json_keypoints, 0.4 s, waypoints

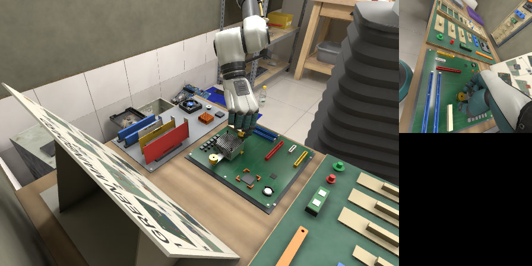R 323 -384 43, -1 -1 -100, 77 64 -1, 17, tips 15 24 125, 16 69 126, 6 44 74, -10 41 66, -21 39 59. Base. Camera 848 -298 441, -72 -29 -62, -38 92 1
{"arm": {"points": [324.2, -382.9, 163.5, 309.3, -395.2, 43.6, 337.6, -371.8, 43.3], "thumb": [14.8, 24.4, 124.7], "index": [15.6, 68.8, 125.6], "middle": [5.8, 43.6, 74.2], "ring": [-10.1, 40.7, 66.3], "little": [-21.3, 39.0, 59.2]}, "base": [0.0, 0.0, 0.000]}

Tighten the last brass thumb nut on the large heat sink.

{"arm": {"points": [324.2, -382.4, 164.2, 320.5, -401.0, 44.3, 327.6, -364.5, 44.2], "thumb": [14.9, 24.3, 124.7], "index": [15.4, 69.3, 125.6], "middle": [5.7, 43.7, 74.4], "ring": [-10.1, 40.8, 65.8], "little": [-21.0, 39.1, 59.1]}}
